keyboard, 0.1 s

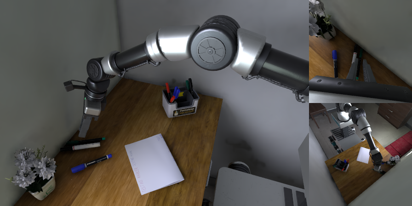R -259 610 576, -38 92 -8, -20 0 98, 19. Camera 670, 0 64 77, 100 -1 0

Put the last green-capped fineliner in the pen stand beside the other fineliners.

> a2 f6
